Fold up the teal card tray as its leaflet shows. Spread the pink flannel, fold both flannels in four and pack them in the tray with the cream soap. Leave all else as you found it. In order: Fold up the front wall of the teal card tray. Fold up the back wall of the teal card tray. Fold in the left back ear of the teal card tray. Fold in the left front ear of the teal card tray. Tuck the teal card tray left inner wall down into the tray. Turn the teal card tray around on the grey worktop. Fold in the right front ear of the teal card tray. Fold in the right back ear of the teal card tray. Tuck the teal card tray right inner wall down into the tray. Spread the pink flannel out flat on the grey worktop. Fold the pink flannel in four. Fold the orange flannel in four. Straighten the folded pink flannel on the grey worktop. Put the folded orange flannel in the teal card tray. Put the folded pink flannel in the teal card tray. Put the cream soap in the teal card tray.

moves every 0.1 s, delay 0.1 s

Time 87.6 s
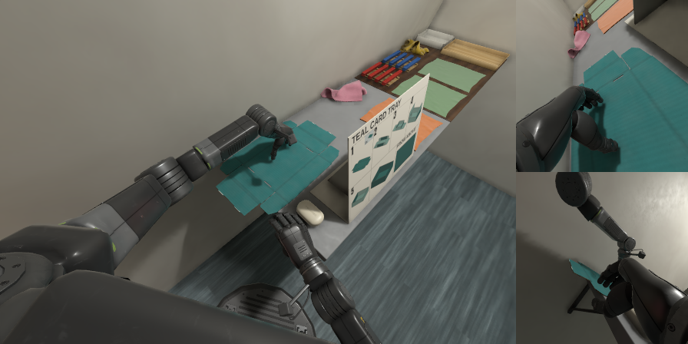C553 R512648309466567566469426559030t515524624i521570625m504570625r488571622l472572609e576627197 L521647387500600500434500424083t515502625i521405625m504404625r488403622l473405607e447598316 E514552

L502505502
L500504501
L499504500
L500503500
L499504499
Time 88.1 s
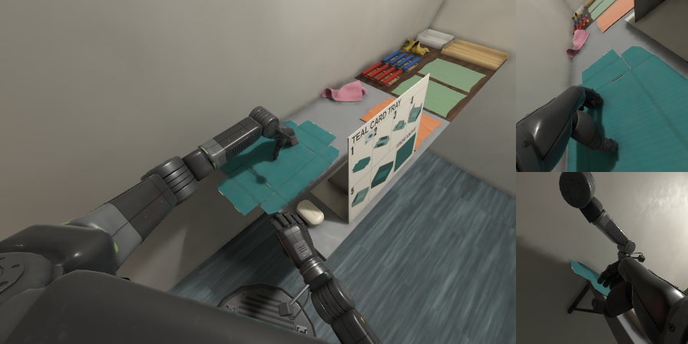C553 R512648309466567566469426559030t515524624i521570625m504570625r488571622l472572609e576627197 L523650388500600500435500424083t515502625i521405625m504404625r488403622l473405607e450598316 E514552

hold
hold
L498504499
L496503497
L494503494m501499501
L491504491m501500501
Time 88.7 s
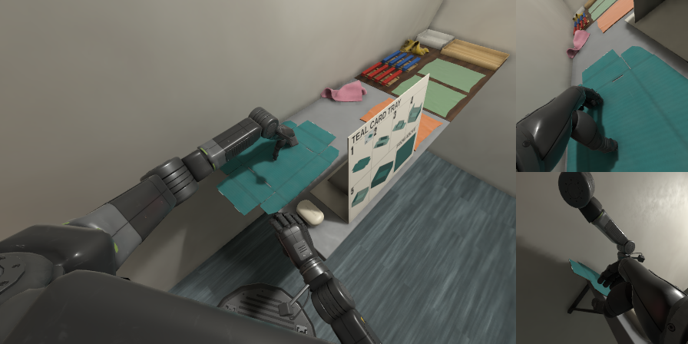C553 R512648309466567566469426559030t515524624i521570625m504570625r488571622l472572609e576627197 L522650388501600501435501424083t515501625i521405625m504403625r488403622l473405607e450599316 E514552

L489504489t500502499
L488504488m500504500
L487504488
L488504488m500505500
L488503489
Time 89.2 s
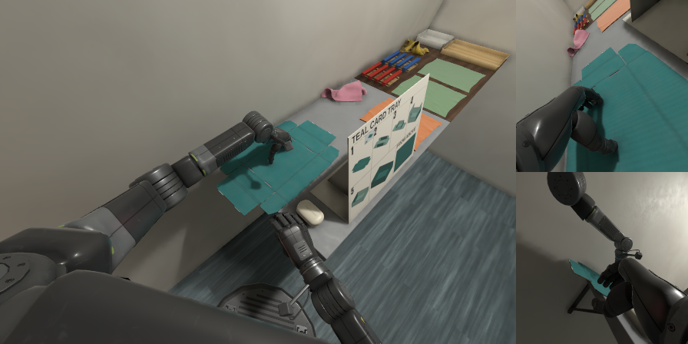C553 R512648309466567566469426559030t515524624i521570625m504570625r488571622l472572609e576627197 L518650383501600501435501424084t515502624i521405625m504402625r488403622l473405607e443602314 E514552

L488503489m500504500
L488503489
L488503488m499504501
L489503488499501501500t501501501
L489503488e484501496
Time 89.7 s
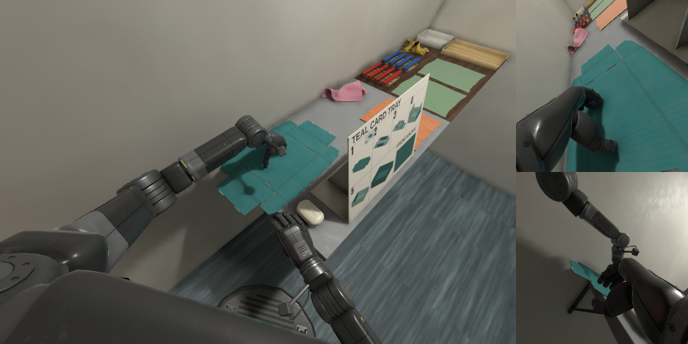C553 R512648309466567566469426559030t515524624i521570625m504570625r488571622l472572609e576627197 L513650378501600501435501424084t515503624i521405625m504404625r488403622l473405607e436604311 E514552

L489504489
L488504489t500499500
L488504489
L488504488t499500499
L488504488m501503500
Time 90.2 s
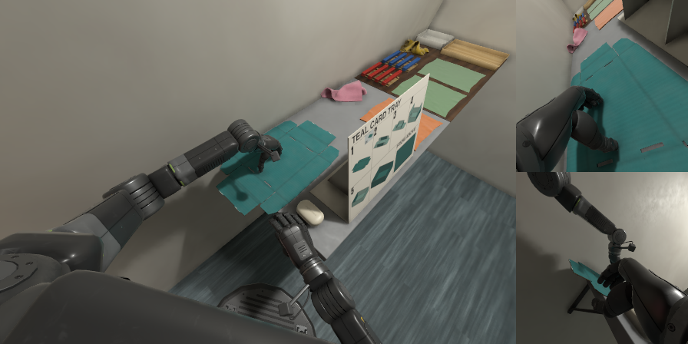C553 R512648309466567566469426559030t515524624i521570625m504570625r488571622l472572609e576627197 L508650373501600501434501425082t516501625i521405625m504404626r488403622l473405607e429605309 E514552

L488504488t499501499
L488504489
L489504489t499502500
L490504490
L491504492
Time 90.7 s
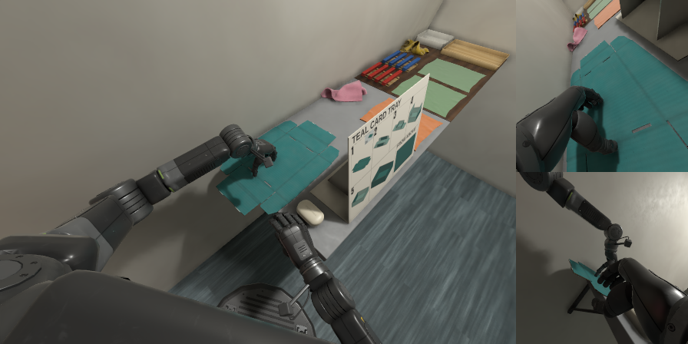C553 R512648309466567566469426559030t515524624i521570625m504570625r488571622l472572609e576627197 L504650369501600501434502425083t515502624i521405625m505404625r488403622l473405607e423606306 E514552

L494504494t500501500
Lm499503500
hold
Lt501500500
hold
L498503499
L499500500499500500500
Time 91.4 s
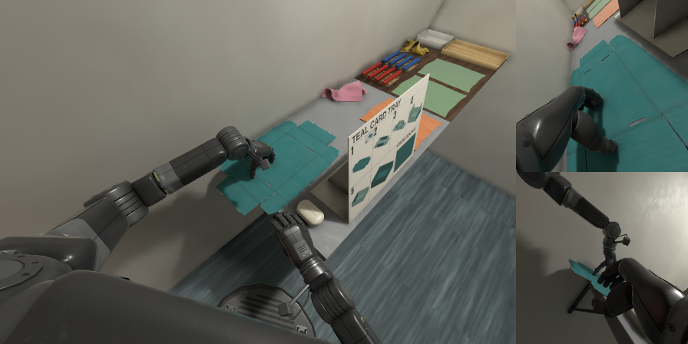C553 R512648309466567566469426559030t515524624i521570625m504570625r488571622l472572609e576627197 L502650367501600501434501425083t514503624i521405625m504404625r488403622l472405607e421606305 E514552

L500497501500500500500t502500501
L503492504501500499500t501500500m500502501
L508487508m500499500
L513488513502500498500t499500500m500498500
L517492518503500497500m500498500
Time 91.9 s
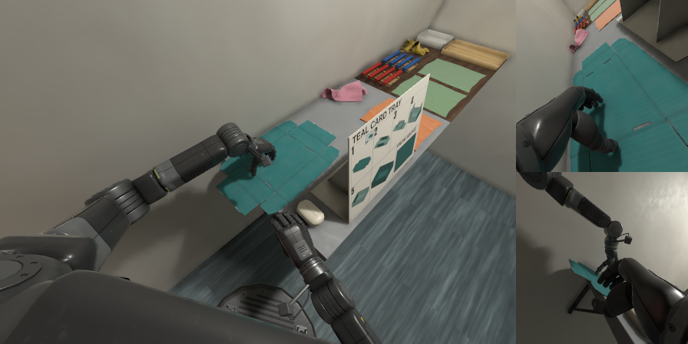C553 R512648309466567566469426559030t515524624i521570625m504570625r488571622l472572609e576627197 L504647369502600502434503425082t516502624i521405625m504406625r488403622l472405607e422605305 E514552

L523496526504500496500
L529496533505500496500
L533497535505500496500
L531499533505500496500
L525501525504500497500
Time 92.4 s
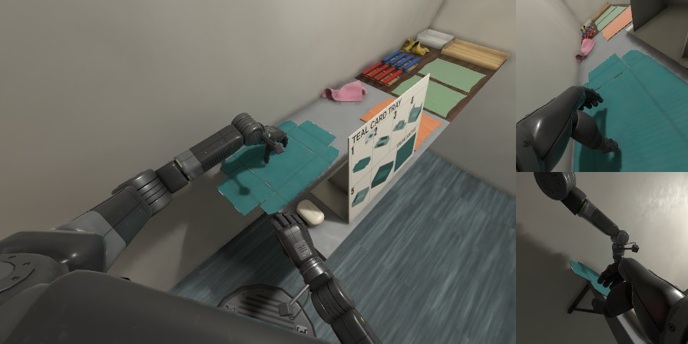C553 R512648309466567566469426559030t515524624i521570625m504570625r488571622l472572609e576627197 L516645383508599508434512426083t515503625i521405625m504405626r488403622l472405607e434604311 E514552

L517503517503500498500
L511505509
L506507505
L503506502
L501505501
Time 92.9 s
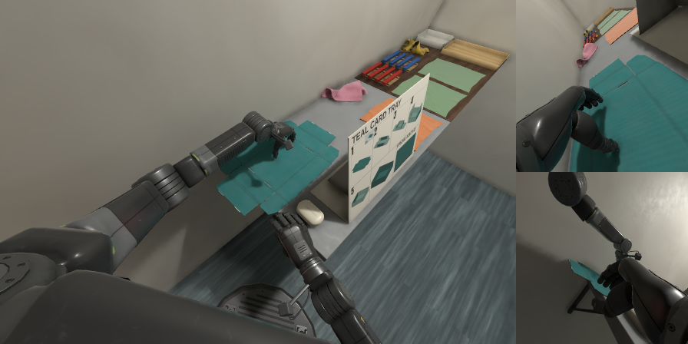C553 R512648309466567566469426559030t515524624i521570625m504570625r488571622l472572609e576627197 L523647390510599511434515426083t515503625i521405625m504405626r488403622l472405607e444602313 E514552

L500503500
L499503499
L497503497t501499500
L494503494
L491503490
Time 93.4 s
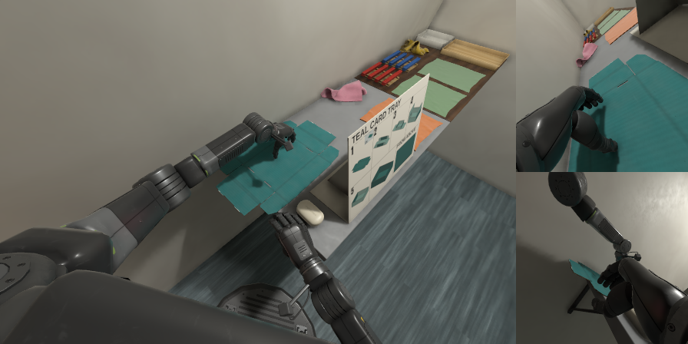C553 R512648309466567566469426559030t515524624i521570625m504570625r488571622l472572609e576627197 L523648389510599512434516426082t514501625i521405625m504405626r488403622l472405607e445602313 E514552

L488504487
L487504485t501503499
L486504485
L486504485t501505499
L486503485t500506499
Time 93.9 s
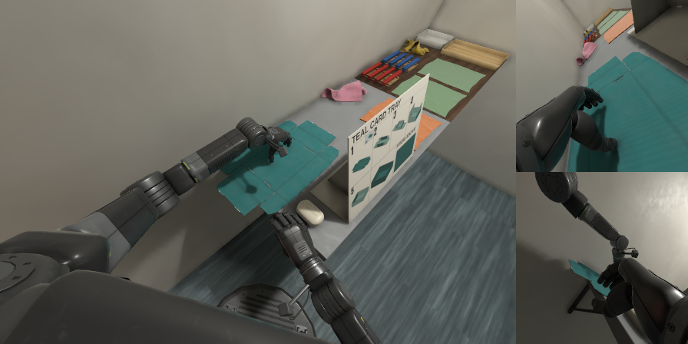C553 R512648309466567566469426559030t515524624i521570625m504570625r488571622l472572609e576627197 L518648384510599512434516426079t515499624i521405625m504405626r488403622l472405607e438605311 E514552

L486503485t500506499
L486503485t500506499e480504492
L486503485t500505500e480503492
L487503485t499505500
L487503485
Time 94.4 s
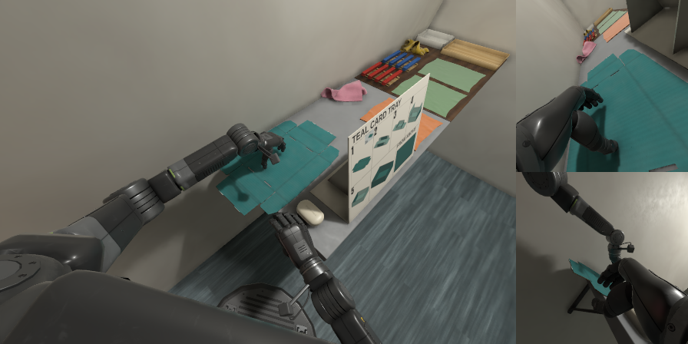C553 R512648309466567566469426559030t515524624i521570625m504570625r488571622l472572609e576627197 L512648377510599512434516426083t516503624i521405625m504405626r488403622l472405607e429607307 E514552

L487504485
L486504485
L486504485
L488504488t500503499
L491504490
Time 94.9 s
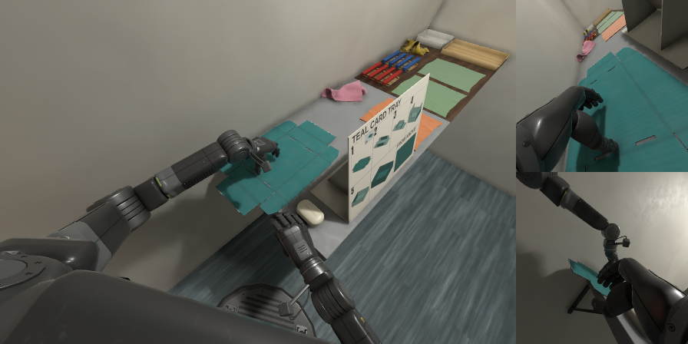C553 R512648309466567566469426559030t515524624i521570625m504570625r488571622l472572609e576627197 L506648370510599512434516426084t515504624i521405625m504405626r488403622l472405607e422608303 E514552

Lt500502499
hold
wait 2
L500500500
L501497502499500501500
L505493507498501502500t501502500
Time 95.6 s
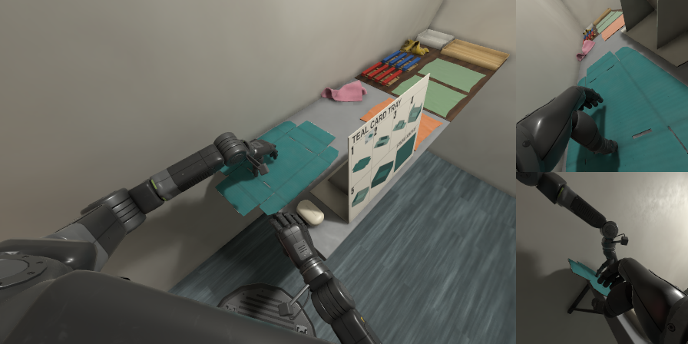C553 R512648309466567566469426559030t515524624i521570625m504570625r488571622l472572609e576627197 L505648368510599511434515426083t515503624i521405625m504405626r488403622l472405607e419608301 E514552

L509490512497502502500t500499501
L513492517497502503500t500498501
L516496522497501503500
L521498529497501504500
L526499537496501504500t500499500
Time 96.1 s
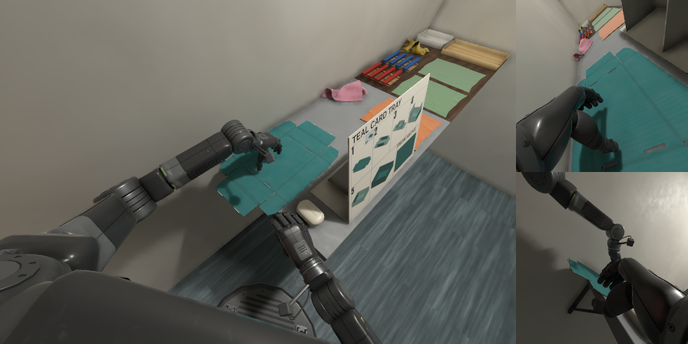C553 R512648309466567566469426559030t515524624i521570625m504570625r488571622l472572609e576627197 L509645374506600507432509427084t515503625i521405625m504405626r488403622l472405607e427605308 E514552

L529499542496502504500
L529500541496502504500
L526500535497501503500
L521501526498501503500
L515504518
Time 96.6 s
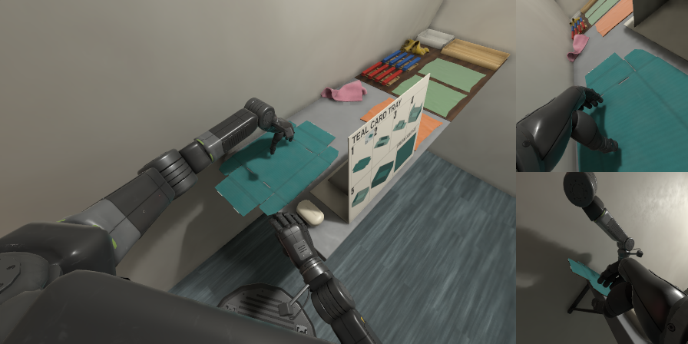C553 R512648309466567566469426559030t515524624i521570625m504570625r488571622l472572609e576627197 L522645392500600499430499429083t515502625i521405625m504405626r488403622l472405607e452594319 E514552

L511506512500500501500
L507507506
L504506503
L500506500
L499505500
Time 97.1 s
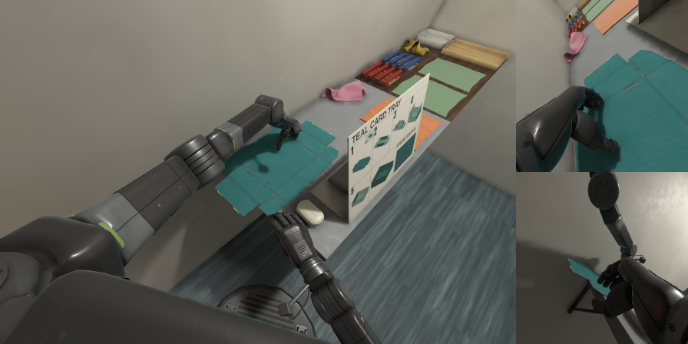C553 R512648309466567566469426559030t515524624i521570625m504570625r488571622l472572609e576627197 L527648398498600498430497429083t515502625i521405625m504405626r488403622l472405607e466586320 E514552

L499503500
Lm500499500
L497502497
L494502494
L490502491
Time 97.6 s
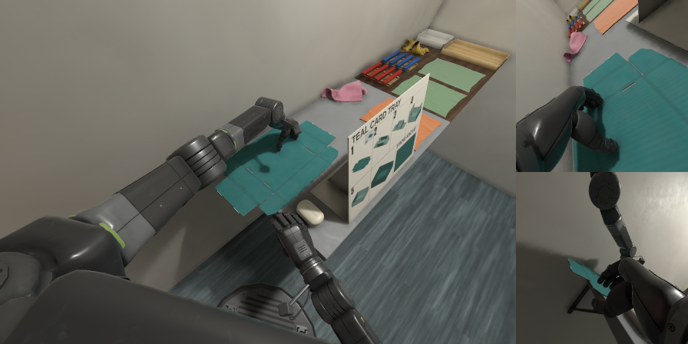C553 R512648309466567566469426559030t515524624i521570625m504570625r488571622l472572609e576627197 L527649398498600499430498429083t515502625i521405625m504404625r488403622l472405607e466587320 E514552

L487502488
L485502486
L485502485m500503500
L485501485m500504500
L485501485m500505500
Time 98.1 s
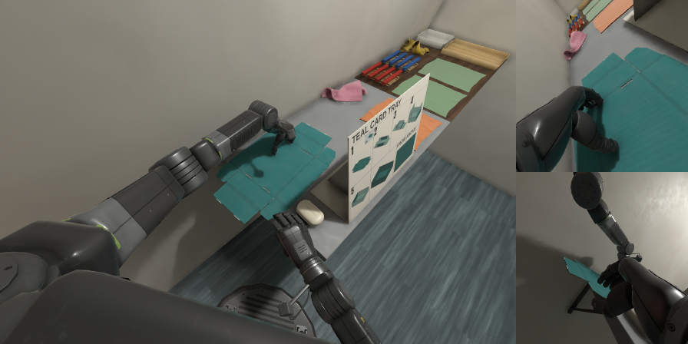C553 R512648309466567566469426559030t515524624i521570625m504570625r488571622l472572609e576627197 L522650393499600499430498429085t515502625i521405625m504401625r488403622l472405607e454594318 E514552

L485501486e476507496
L486501487m501505501
L486501487
L486501486
L485502486
